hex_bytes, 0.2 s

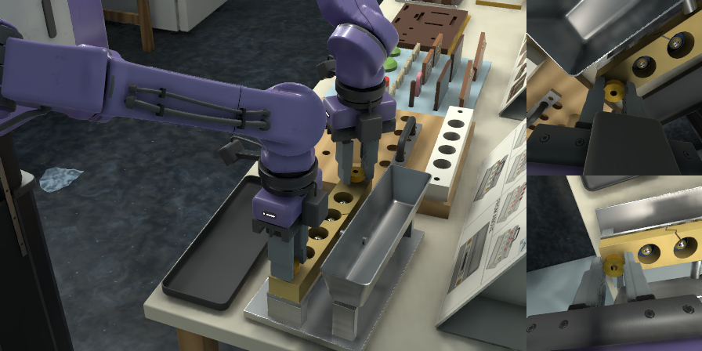R 15 614 698, 0 100 0, 47 0 88, 27. L 121 616 900, 0 100 0, -96 0 -29, 26. Base. Camera 724, -2 57 82, 100 3 0

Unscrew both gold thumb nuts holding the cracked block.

800800800800800800FFF80080080080680A7F4FEE800800800
